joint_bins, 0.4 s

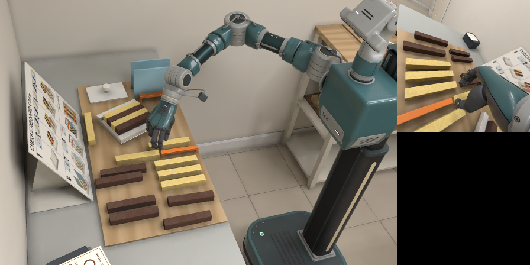R joints 91 55 -101 92 102 -38 -18, 611 -166 95, 8 7 -99, 67 74 10, 40, tips 15 20 125, 24 74 125, 7 74 126, -10 40 66, -21 39 60. Torso joints 638. Base. Camera 907 832 1128, -29 -67 -68, -95 31 10

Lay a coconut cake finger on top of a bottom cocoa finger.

123 99 139 107 161 97 71 104 128 128 128 128 128 128 128 128 128 128 128 128 128 128 128 126 128 128 128
